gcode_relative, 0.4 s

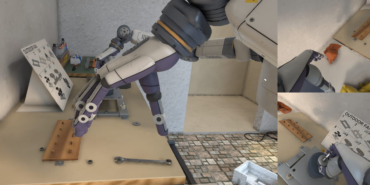R 672 -408 144, -8 20 -98, 92 39 0, 16, tips 14 28 123, 14 73 124, 7 45 63, -10 43 56, -22 41 51. L 547 315 256, 0 0 -100, -100 4 0, 96, tips 15 12 123, 21 -106 124, 4 -106 125, -13 -107 122, -28 -104 102. Base. Camera 534 639 414, -2 -95 -31, -100 0 6

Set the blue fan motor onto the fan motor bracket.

T1 G91 G1 X-15.7 Y-0.8 Z-11.4 A0.4 B0.3 C-0.2 S1.0
